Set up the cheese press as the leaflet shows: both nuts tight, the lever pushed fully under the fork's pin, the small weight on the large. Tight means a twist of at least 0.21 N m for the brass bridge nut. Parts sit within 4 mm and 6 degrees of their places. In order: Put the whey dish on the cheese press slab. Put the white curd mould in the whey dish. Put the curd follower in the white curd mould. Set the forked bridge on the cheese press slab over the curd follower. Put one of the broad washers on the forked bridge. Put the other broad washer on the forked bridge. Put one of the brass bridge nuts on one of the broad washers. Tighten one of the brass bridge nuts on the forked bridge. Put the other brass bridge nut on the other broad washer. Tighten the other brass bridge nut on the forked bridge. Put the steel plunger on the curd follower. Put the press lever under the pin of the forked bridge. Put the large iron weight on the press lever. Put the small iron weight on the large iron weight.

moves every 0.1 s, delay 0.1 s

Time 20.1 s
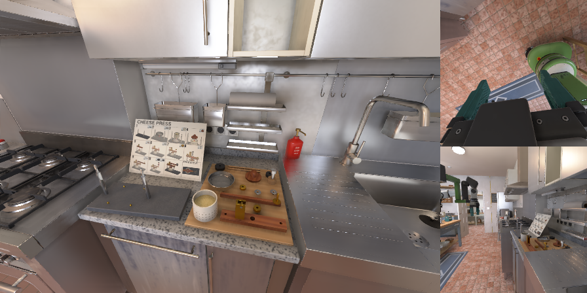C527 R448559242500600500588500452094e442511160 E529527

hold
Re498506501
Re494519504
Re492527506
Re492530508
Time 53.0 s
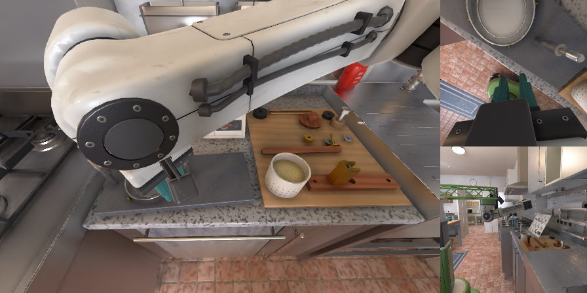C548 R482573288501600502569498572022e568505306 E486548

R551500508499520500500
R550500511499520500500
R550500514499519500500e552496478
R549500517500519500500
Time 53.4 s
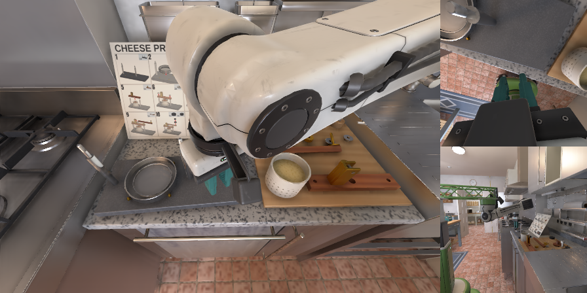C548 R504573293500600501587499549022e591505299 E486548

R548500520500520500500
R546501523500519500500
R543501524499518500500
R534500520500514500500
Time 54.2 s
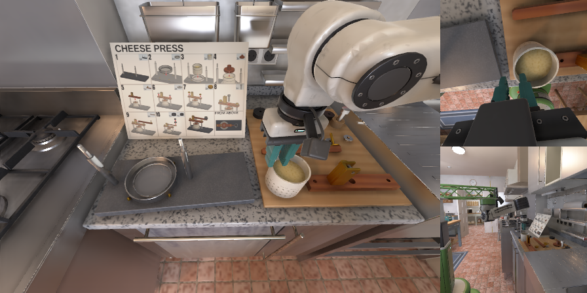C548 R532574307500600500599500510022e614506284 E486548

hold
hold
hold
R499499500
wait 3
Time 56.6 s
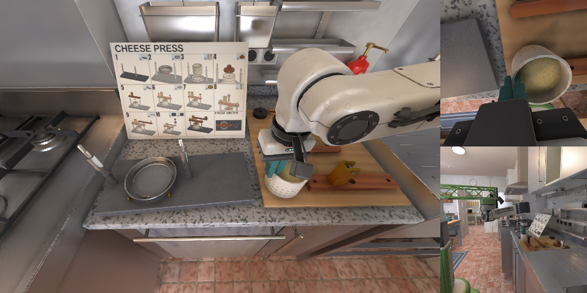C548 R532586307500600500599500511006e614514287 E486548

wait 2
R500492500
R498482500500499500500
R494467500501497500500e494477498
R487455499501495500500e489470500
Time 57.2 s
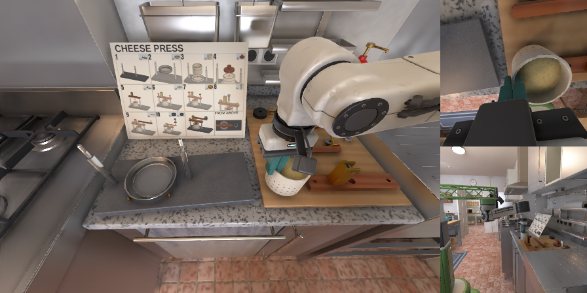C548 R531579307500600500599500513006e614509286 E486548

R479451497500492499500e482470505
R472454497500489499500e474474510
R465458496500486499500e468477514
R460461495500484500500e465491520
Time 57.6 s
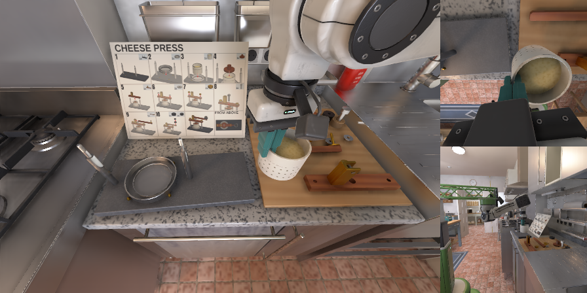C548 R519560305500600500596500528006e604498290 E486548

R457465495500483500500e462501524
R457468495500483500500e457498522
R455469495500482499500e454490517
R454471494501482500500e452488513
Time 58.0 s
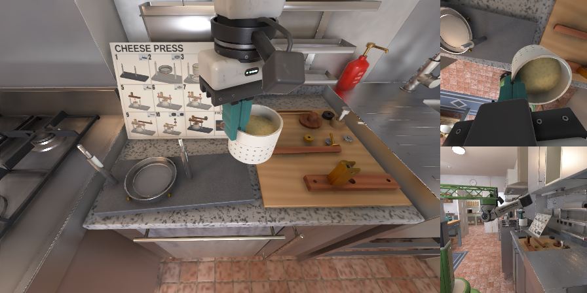C548 R501546303500600500586500551006e586497298 E486548

R453475494501482500500e452490511
R453478495500481500500e451492509
R453483495500481500500e450495508
R453488494501481500500e451498506
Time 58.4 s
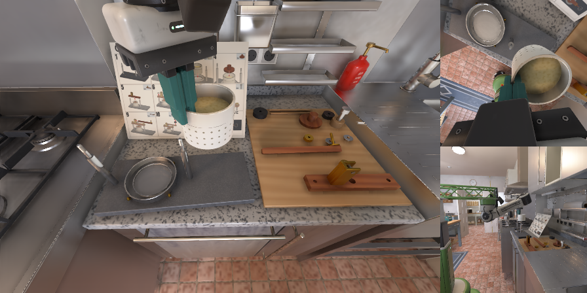C548 R481537300500600500569500573006e565494302 E486548

R453494494501482500500e451502504
R454500494500482499500e451506502
R455509495500482500500e454509501
R457519495501483500500
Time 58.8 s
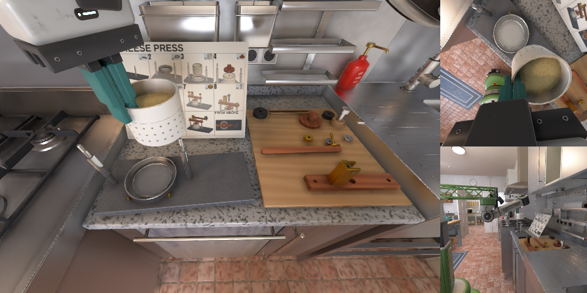C548 R461537298500600499546500589006e545496303 E486548

R466532496501487500500
R476543497501491500500
R488550499500495500500e492529507
R497552500e499527507
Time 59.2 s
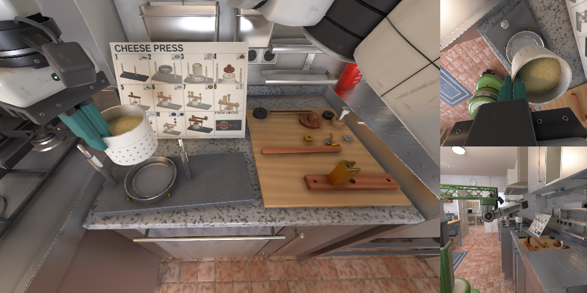C548 R450554296500600500532500595006e535507305 E486548

R501552500e502525506
R502549500
R501536500
R501522500
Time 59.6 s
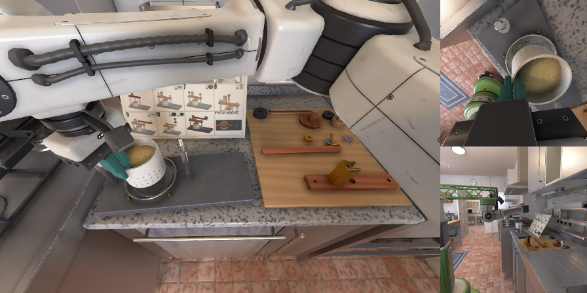C548 R450574296501600499532500595006e535517307 E486548

R501510500501500500500
hold
hold
hold
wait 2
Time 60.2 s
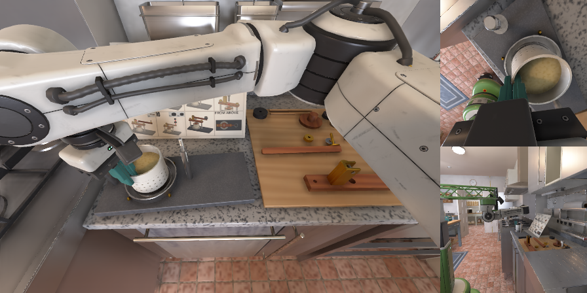C548 R450577296500600500532500595006e535519308 E486548

hold
R501498500
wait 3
R500502500501500500500
R500506500
R501508500
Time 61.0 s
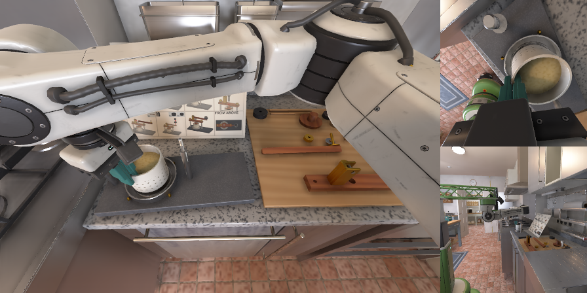C548 R450578296500600500532500595006e535520308 E486548

R501507500
R500504500
hold
hold
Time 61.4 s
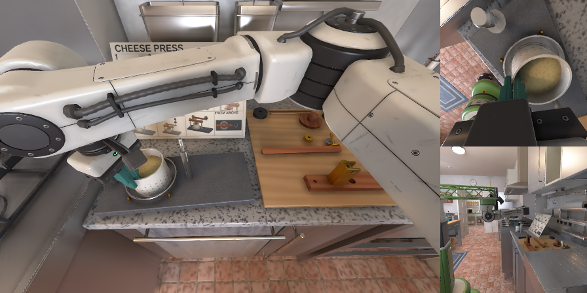C548 R450581297500600500532500595006e536522308 E486548

R501498500501500500500
hold
hold
R500500500500500500513
hold
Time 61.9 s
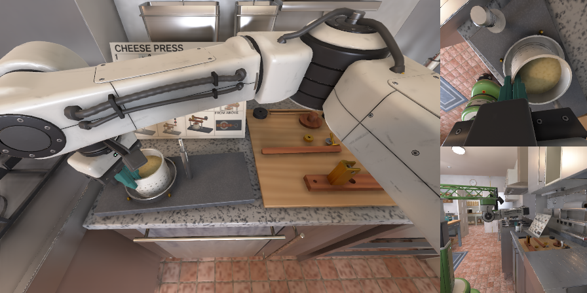C548 R451581297500600500532500595006e536522308 E486548

hold
hold
hold
hold
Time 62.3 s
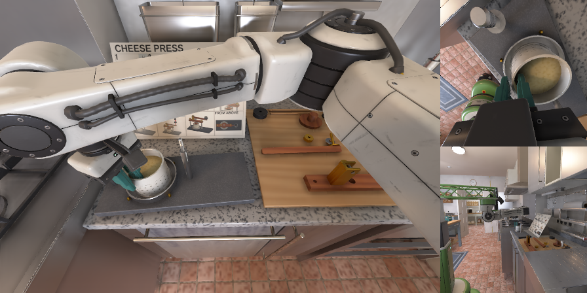C548 R450581297500600500532500595019e536522308 E486548

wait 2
R500491500
R500481500500500500528e498485498
R503467501
R507457503
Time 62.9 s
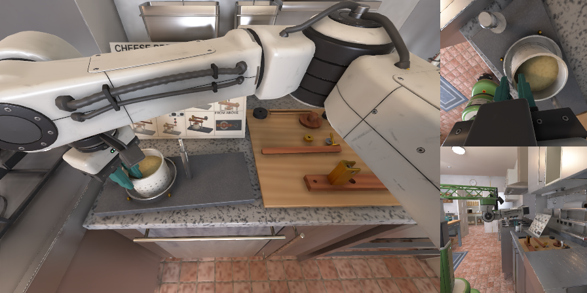C548 R450576297500600501532499595019e536516308 E486548

R515453508
R524456513
R534464519e533479499
R541473523
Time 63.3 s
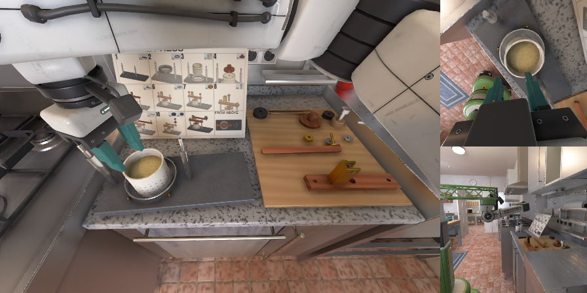C548 R458557301500600501532499595047e546507307 E486548

R545482525
R547489526
R548494526e544500497
R548497526e543501495
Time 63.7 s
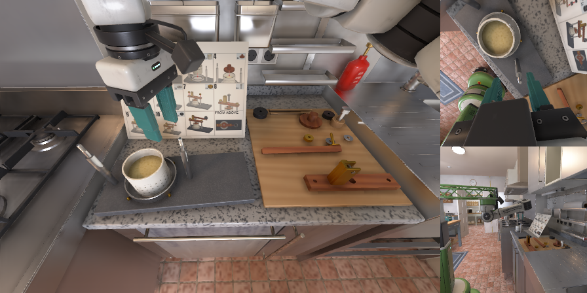C548 R477550312500600501532500595047e564506307 E486548

R548499526e541504494
R547502527e538507493
R547504527e539498488
R548506526e537492485
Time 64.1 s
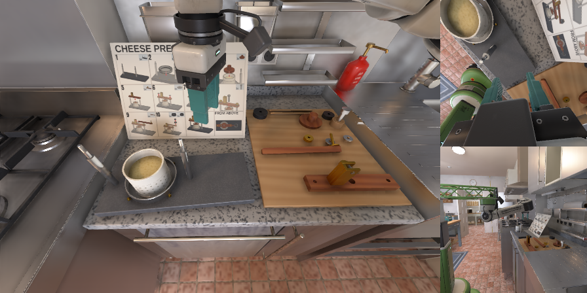C548 R497551323500600500532500595047e582508303 E486548

R548506526e535497486
R547508526e532507488
R547510526e529511489
R547512526e527513489
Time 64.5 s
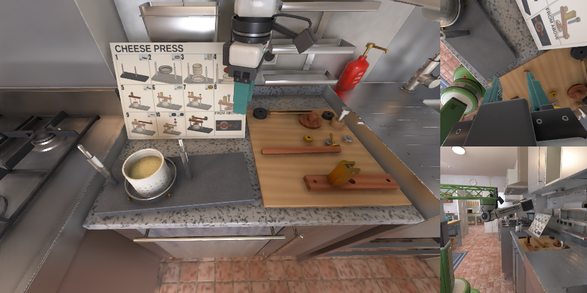C548 R517554335500600500532500595047e596509298 E486548

R546513526e524512489
R546514526e521513490
R546515525e520514490
R545516525e517512491
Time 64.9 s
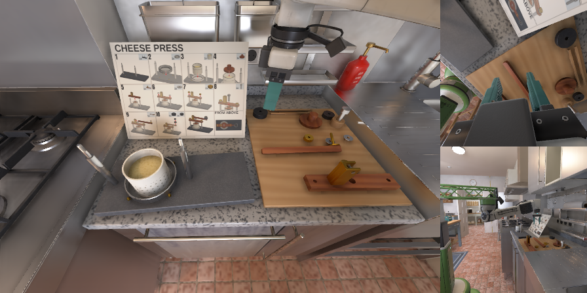C548 R537560346500600500532500595047e606515294 E486548

R545517525e514511492
R545517525
R545518524
R545519525
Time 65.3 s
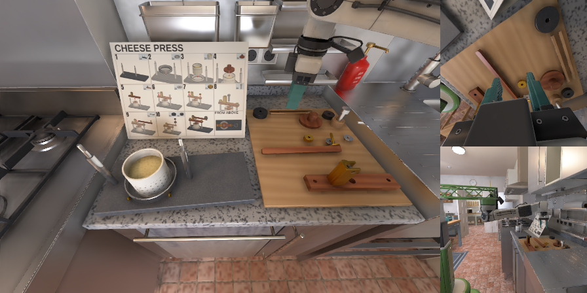C548 R556567357500600500532500595047e611520291 E486548

R544520525e505510497
R544521524
R543520524
R539520522
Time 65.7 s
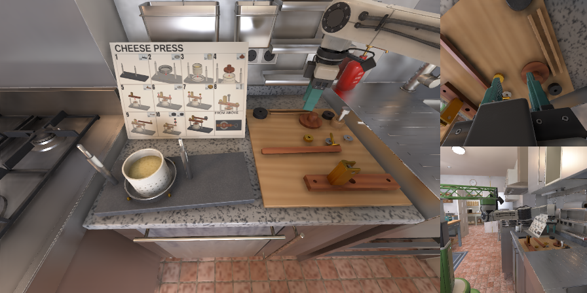C548 R575576368500600500532500595047e612526290 E486548

R530515517
R519510511
R508503505
hold
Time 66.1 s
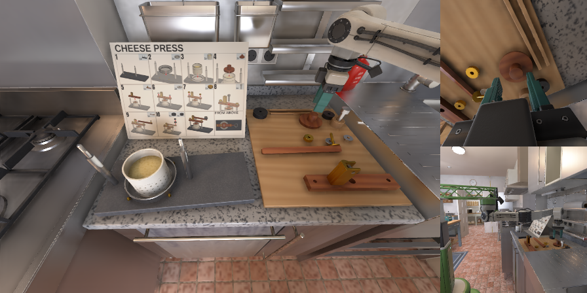C548 R586582374500600500532500595047e611529292 E486548

R500499500
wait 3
R499500500
hold
hold
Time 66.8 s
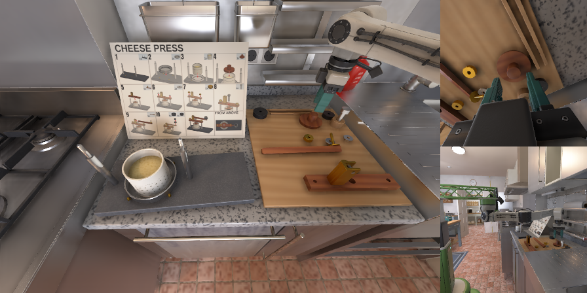C548 R586582374500600500532499595047e611529292 E486548

hold
R500506501e499501501
R500514501e499504501
R500521500e500510500
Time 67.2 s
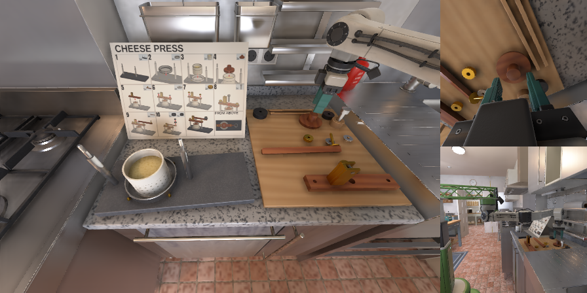C548 R586585375500600500532500595047e610530292 E486548

R501524499e501513499
R501521500
R500516500
R499509500
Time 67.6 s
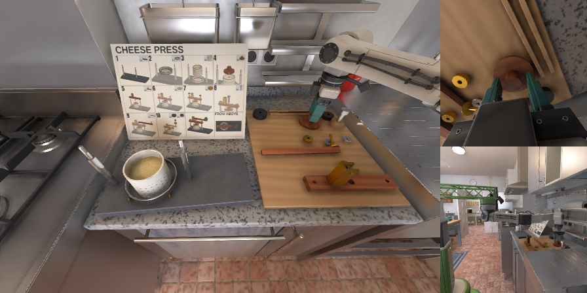C548 R586595374500600500532500595047e610535292 E486548

hold
hold
R500500500499500500471
hold
hold
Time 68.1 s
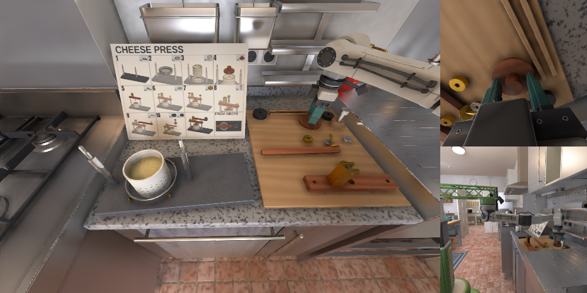C548 R586595375500600500532500595047e610536292 E486548

hold
hold
hold
hold
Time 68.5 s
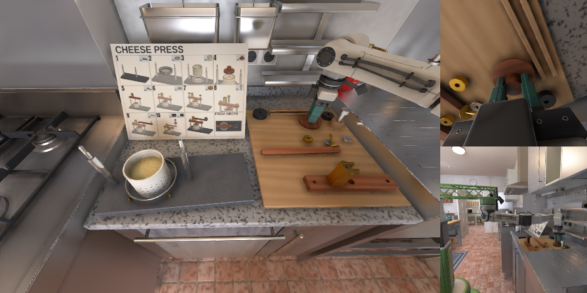C548 R586595375500600500532500595029e610535292 E486548

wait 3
R499491499
R497481498
R488467494
R478460488
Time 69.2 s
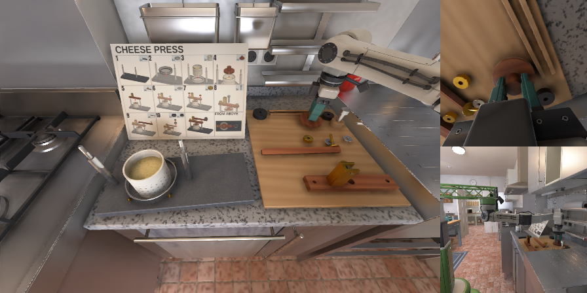C548 R585590374500600500532500595029e610532292 E486548

R467461483e502477498
R459468479e500479499
R453474477e497484501
R452476476e494486504
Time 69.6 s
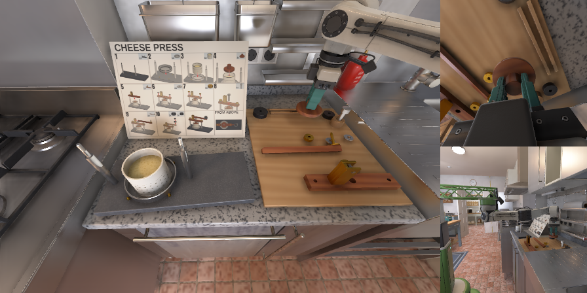C548 R570574366501600500532500595029e611522291 E486548

R451479476e492486504
R451479476e490486505
R451480476e486487508
R451480476e484488509
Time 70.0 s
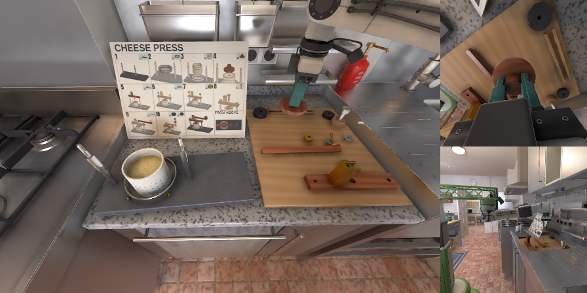C548 R550565356500600500532500595029e606517293 E486548

R451482476e481487510
R451482475e480488510
R450483475e476487511
R450484475e474487511
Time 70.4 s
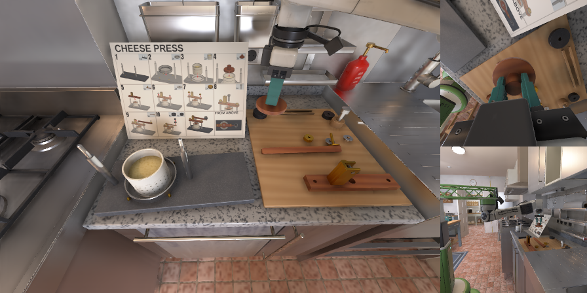C548 R529558345500600500532500595029e598512298 E486548

R450484475e471486511
R450485475e468487511
R450487476e466488510
R450488475e465489509
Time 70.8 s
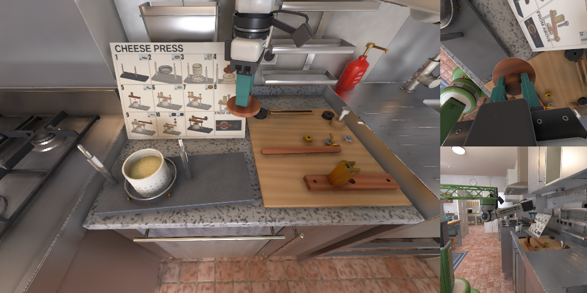C548 R508551335500600500532500595029e584506302 E486548

R449489475e462489508
R449490475e459490507
R449492475e457492506
R449493474e456492504
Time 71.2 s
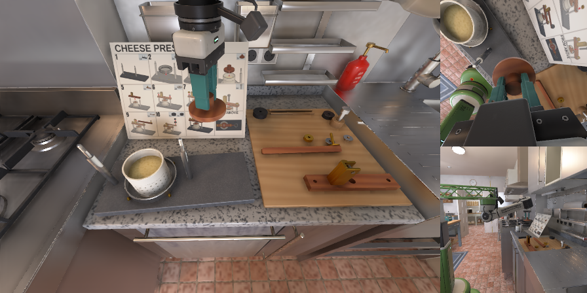C548 R487547324501600500532500595029e567502305 E486548

R448498474e455495502
R449504475e454499501
R453514477e457506501
R459525479e463511501
